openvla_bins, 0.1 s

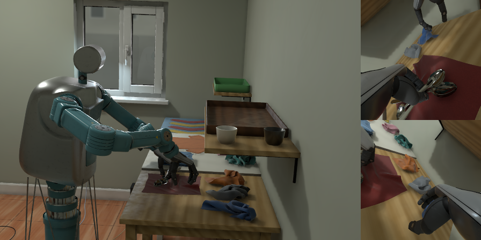R 10 252 1812, -3 98 21, 93 -5 36, 47, tips 15 16 125, 21 78 126, 4 78 125. L -65 262 2040, -4 98 21, -95 -10 31, 2, tips 15 -37 125, 21 -53 126, 4 -56 125. Base. Camera 710, 4 -98 -21

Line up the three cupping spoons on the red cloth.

128 128 128 128 128 128 124 128 128 128 128 128 128 128 128 128 127 128 126 128 120 126 0 128 128 128 128 128 128 128 128 128 128 128 128
